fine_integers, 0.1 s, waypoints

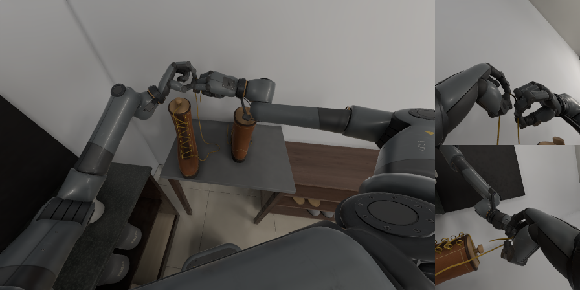R 615 -89 354, 69 58 -43, -18 72 67, 4, tips 18 32 107, 25 61 109, 6 44 75, -13 40 67. L 631 -87 396, -4 -98 -18, -52 17 -83, 0, tips 16 -40 108, 24 -50 108, 6 -44 65, -13 -42 58. Base. Camera 125 -21 630, 62 -17 -76, -27 -96 0
61532,-8930,35431,1539,21532,9437,375,1753,3202,10740,2521,6085,10889,560,4370,7475,-1309,4000,6652,63097,-8653,39636,5506,-20853,17206,0,1642,-3959,10840,2420,-4998,10824,560,-4412,6521,-1348,-4224,5774,0,0,0

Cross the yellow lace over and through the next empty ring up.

61474,-8960,35442,1331,21507,9363,393,1772,3202,10748,2527,6090,10892,560,4372,7486,-1328,4034,6549,63083,-8685,39662,5643,-20883,17119,0,1808,-4450,10598,2427,-4631,10610,560,-4414,6512,-1324,-4149,5820,3,0,4
